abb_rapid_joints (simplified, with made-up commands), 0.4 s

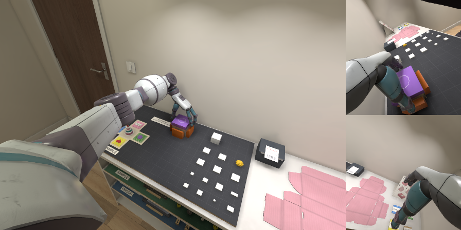R joints 80 70 -32 111 -107 94 -150, 631 -441 534, 0 0 -100, 100 0 0, 119, tips 21 -14 152, 30 130 154, 6 130 155. L joints 77 43 -55 36 106 -90 -92, 770 495 104, -10 -7 -99, -17 98 -5, 119, tips 21 12 152, 30 -127 155, 5 -126 155. Torso joints 532. Base. Head 39 37. Camera 141 55 723, 62 51 -60, 63 -77 0
T_ROB_R: MoveAbsJ [80.4,69.9,-31.8,110.6,-107.0,94.4,-150.0], v10, fine, tool0;
T_ROB_R: g_MoveTo 119.0;
T_ROB_R: Set_thumb [21.3,-13.6,151.9];
T_ROB_R: Set_index [29.9,129.6,153.6];
T_ROB_R: Set_middle [5.8,130.3,154.5];
T_ROB_L: MoveAbsJ [77.0,42.6,-55.3,36.4,106.2,-89.9,-92.1], v10, fine, tool0;
T_ROB_L: g_MoveTo 118.5;
T_ROB_L: Set_thumb [21.4,12.4,152.1];
T_ROB_L: Set_index [29.9,-126.6,154.5];
T_ROB_L: Set_middle [5.3,-126.4,154.9];
Set_torso [532.3];
Set_base [0.0,0.0,0.0];
Set_head [39.4,37.1];

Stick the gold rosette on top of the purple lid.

T_ROB_R: Set_thumb [21.2,-13.5,151.9];
T_ROB_L: MoveAbsJ [77.6,44.0,-54.6,39.2,106.0,-90.8,-89.8], v60, fine, tool0;
T_ROB_L: g_MoveTo 119.0;
T_ROB_L: Set_thumb [21.8,13.1,151.6];
T_ROB_L: Set_index [29.9,-129.5,153.6];
T_ROB_L: Set_middle [5.4,-128.9,154.8];
Set_base [-0.2,0.1,0.0];
